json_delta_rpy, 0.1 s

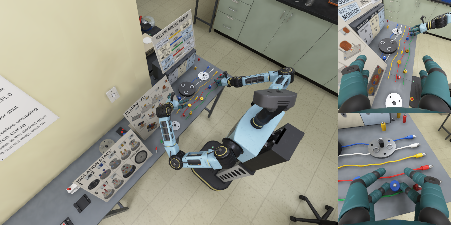R 458 -404 891, 73 -15 -67, -20 -98 0, 37, tips 19 -26 131, 19 27 131, -19 18 130, -19 -18 130. L 518 87 1094, 16 -80 -58, -95 -27 12, 112, tips 19 66 131, 19 -66 131, -19 -66 131, -19 66 131. Base. Camera 158 556 2067, 31 -33 -89, -74 -67 -1

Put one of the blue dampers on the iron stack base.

{"right": {"middle": {"middle_x": 0.0, "middle_y": -3.2, "middle_z": -2.2}, "ring": {"ring_x": 0.0, "ring_y": 3.2, "ring_z": -2.5}}}
